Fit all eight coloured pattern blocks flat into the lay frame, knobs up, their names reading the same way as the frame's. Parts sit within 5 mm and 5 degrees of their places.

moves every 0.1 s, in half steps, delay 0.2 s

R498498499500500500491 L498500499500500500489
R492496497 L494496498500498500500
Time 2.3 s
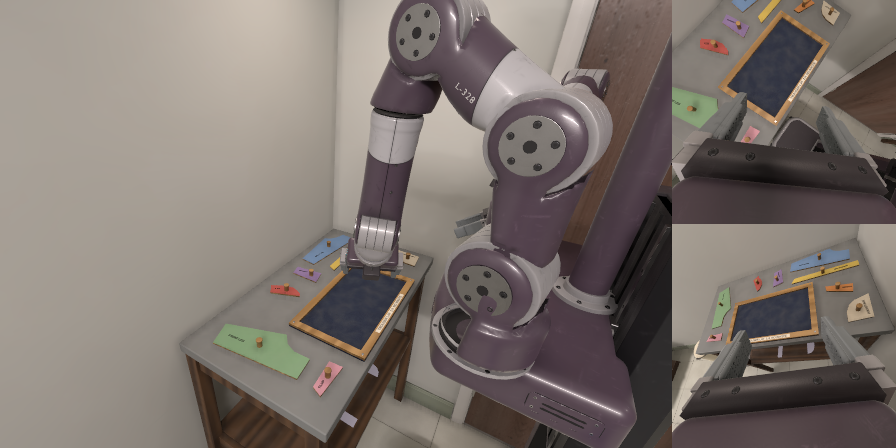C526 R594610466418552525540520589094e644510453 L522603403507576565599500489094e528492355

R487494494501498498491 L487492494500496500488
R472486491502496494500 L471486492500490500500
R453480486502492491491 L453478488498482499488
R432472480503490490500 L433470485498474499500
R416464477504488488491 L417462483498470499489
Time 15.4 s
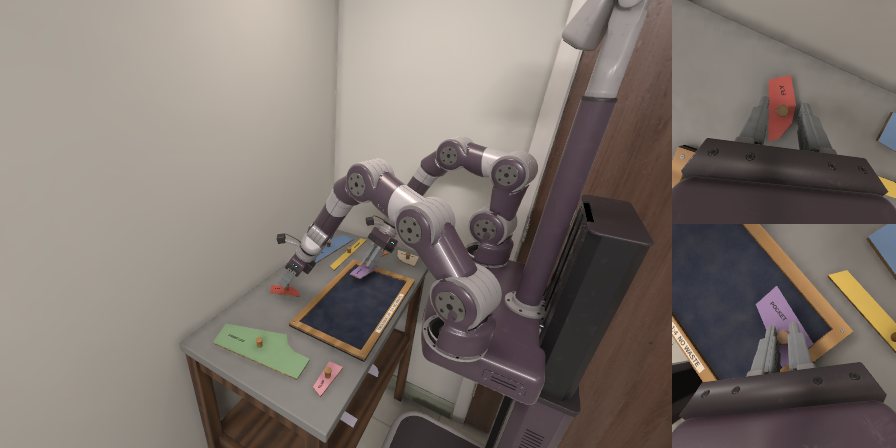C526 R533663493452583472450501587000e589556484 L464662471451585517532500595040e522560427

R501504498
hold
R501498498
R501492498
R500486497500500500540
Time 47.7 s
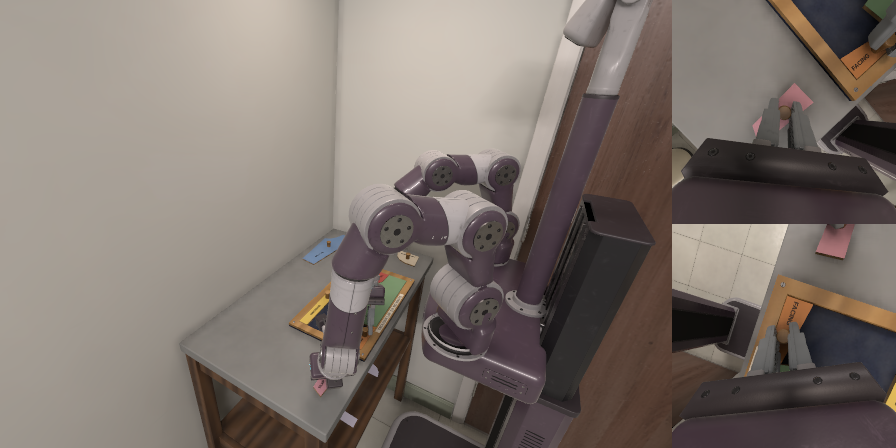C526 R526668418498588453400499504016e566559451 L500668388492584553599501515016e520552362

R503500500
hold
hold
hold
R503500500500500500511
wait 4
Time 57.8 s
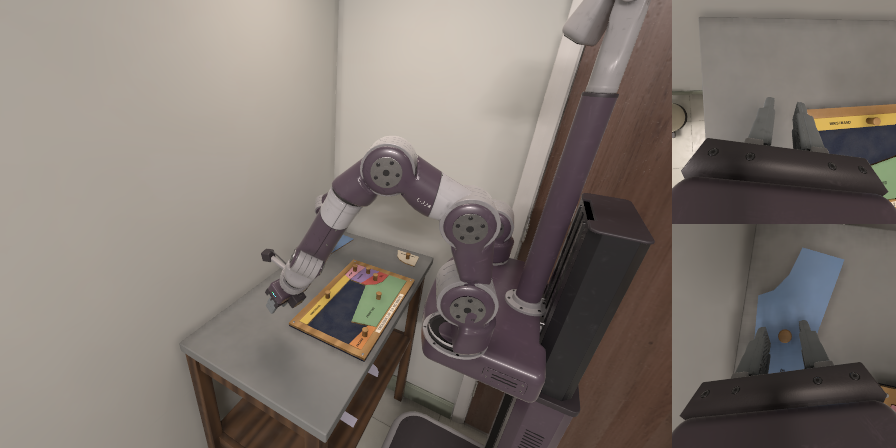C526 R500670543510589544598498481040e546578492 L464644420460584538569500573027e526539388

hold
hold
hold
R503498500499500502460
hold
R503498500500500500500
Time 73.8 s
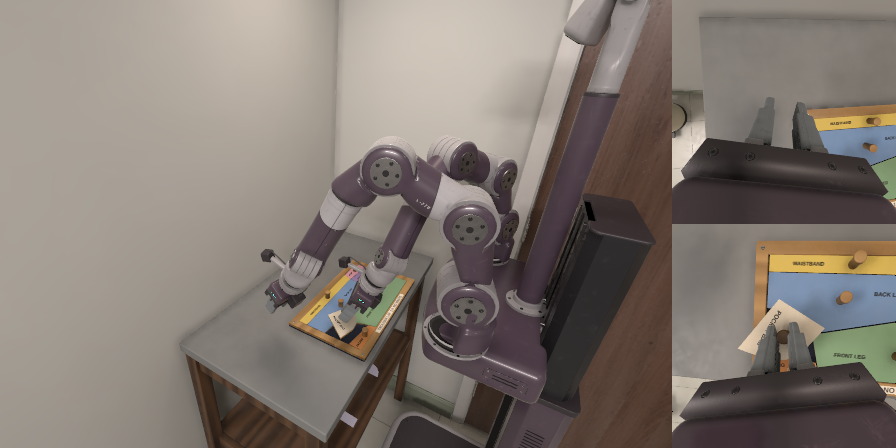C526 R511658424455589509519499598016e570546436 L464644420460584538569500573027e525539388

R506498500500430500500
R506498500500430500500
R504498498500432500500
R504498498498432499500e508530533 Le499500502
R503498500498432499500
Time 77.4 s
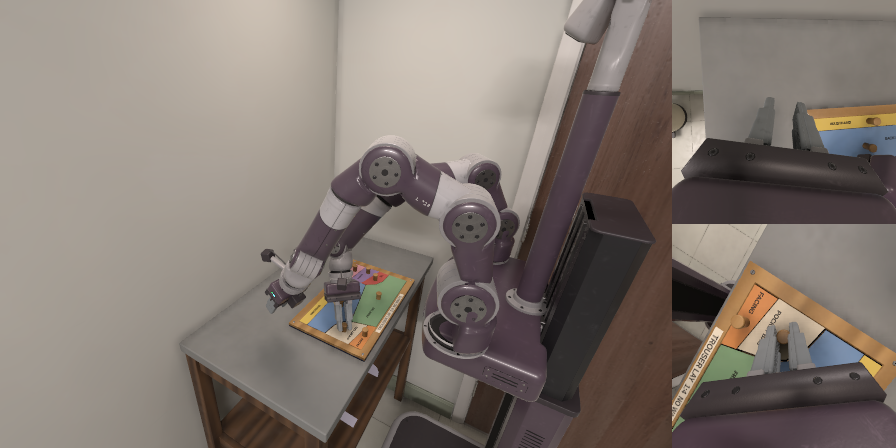C526 R512668422509589455402500480021e555567453 L464644420460584538569500573027e525539388

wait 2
R502496501
R502488501
R503476500
R504458501
R509438502
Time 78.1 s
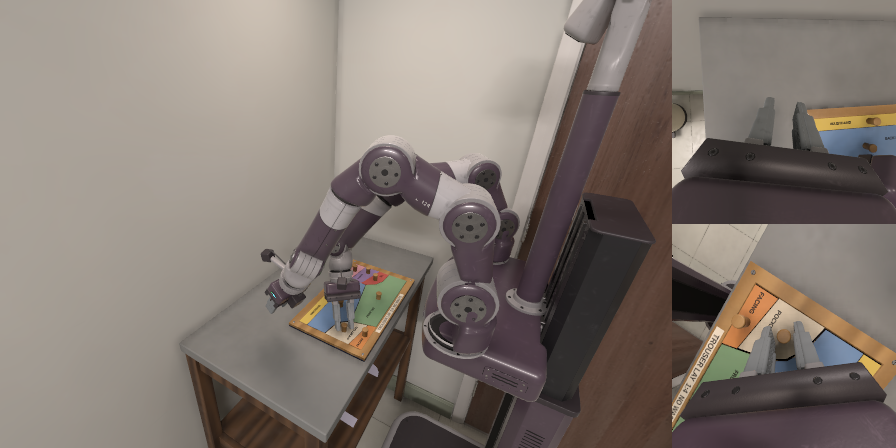C526 R512667422509589455402500480027e556565453 L464644420460584538569500573027e525539388

R520428507500500500513
R536424510
R548422514
R557424516
R551432514
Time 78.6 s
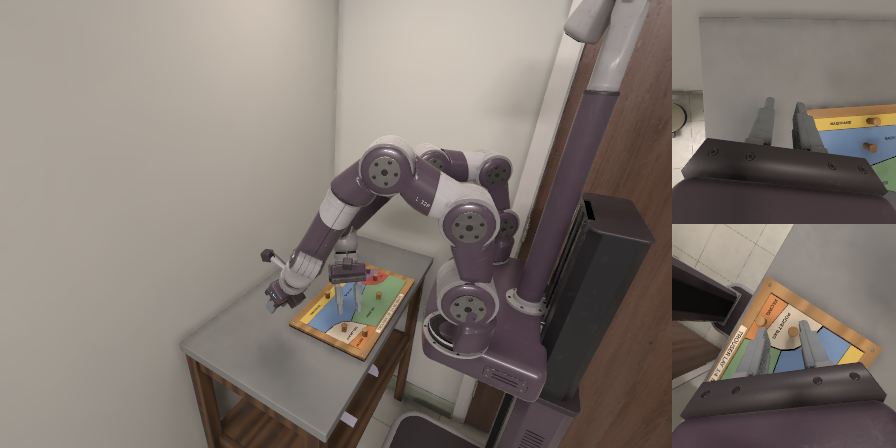C526 R517649423508589455402499481040e566550454 L464644420460584538569500573027e525539388

R535448508
R519466506
hold
R504496501
hold
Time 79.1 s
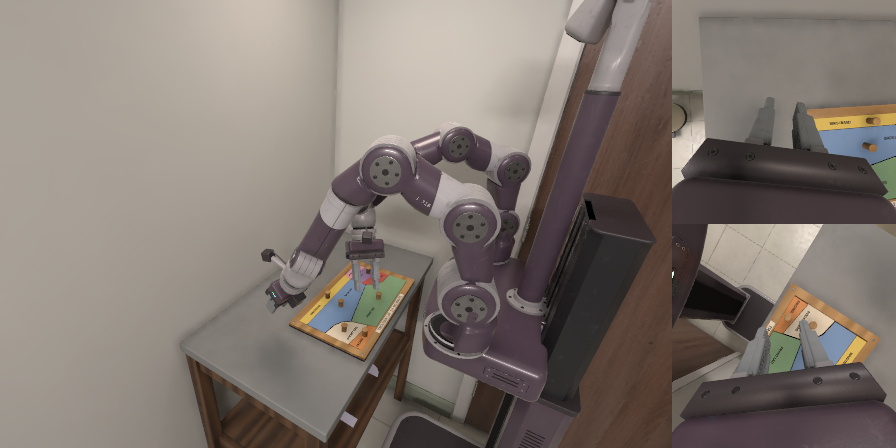C526 R525635426508589454402499481040e576542456 L464644420460584538569500573027e525539388

hold
hold
Re492494501
hold
hold
R503498500500500500500
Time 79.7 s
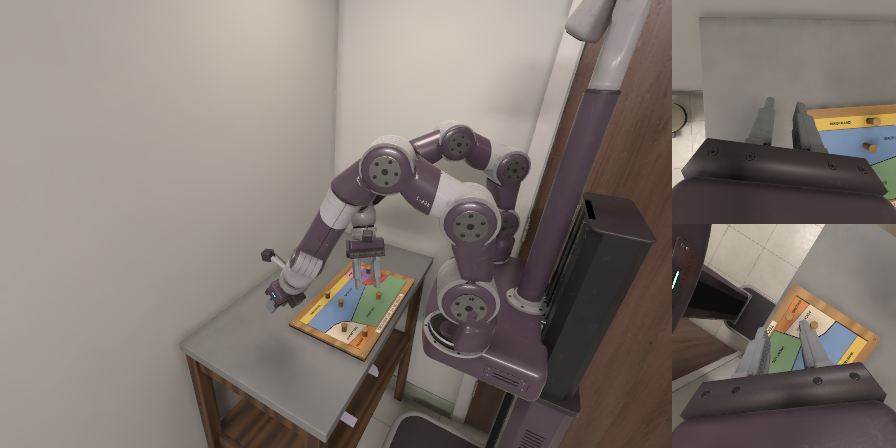C526 R526635426509589454402500480040e575541456 L464644420460584538569500573027e524538388

hold
hold
hold
hold
hold
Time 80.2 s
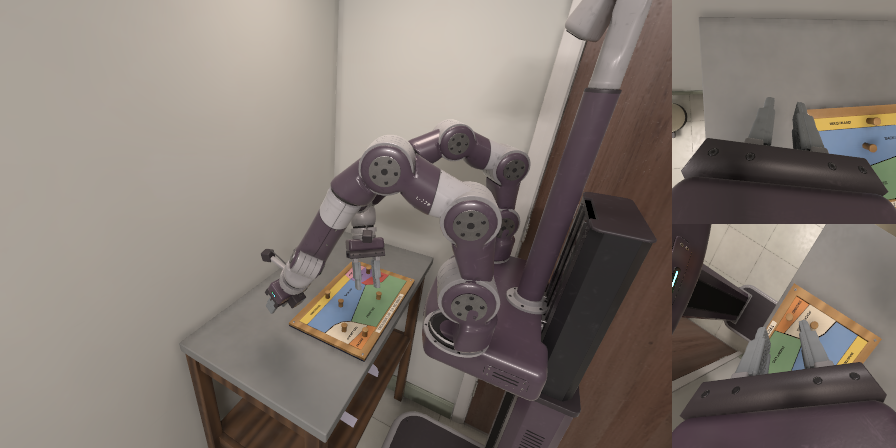C526 R526635426509589454402500480040e575541455 L464644420460584538569500573027e525538388

hold
hold
hold
hold
hold
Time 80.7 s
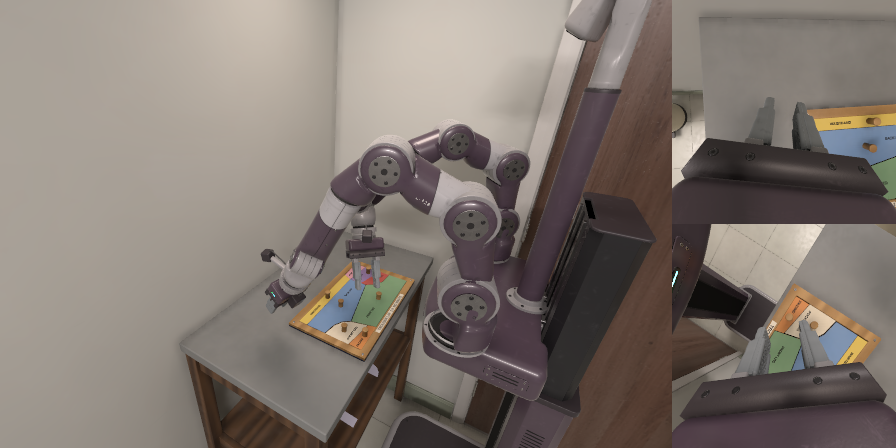C526 R526635426509589454402500480040e575541455 L464644420460584538569500573027e525538388

done
